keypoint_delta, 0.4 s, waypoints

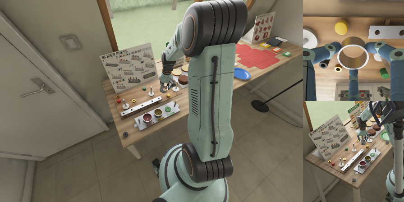R 99 574 526, 0 100 0, -100 0 3, 48, tips 0 -33 146, 27 16 146, -27 16 146. Base. Head -30 55. Camera 670, 0 82 58, 100 0 0

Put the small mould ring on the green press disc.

R517480389486499500515499499t500510497i487492496m513492496 B500500500
